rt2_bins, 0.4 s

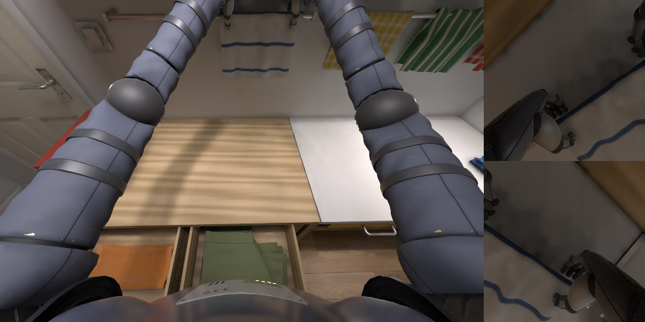R 843 -166 607, 61 0 -79, 79 1 61, 43, tips 15 18 125, 21 76 126, 4 76 125, -12 76 122, -27 78 109. L 839 47 605, 61 1 -79, -79 -1 -61, 42, tips 15 -18 124, 21 -75 125, 4 -76 125, -13 -76 122, -28 -78 109. Base. Head 0 52. Camera 126 0 732, 62 0 -79, 0 -100 0

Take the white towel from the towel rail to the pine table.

0 128 128 128 128 128 128 175 128 134 128 128 121 128 128 121 128 128 122 128 128 123 128 128 128 128 128 128 128 181 128 120 128 128 136 127 128 137 128 128 136 128 127 137 128 128 128 128 128 128
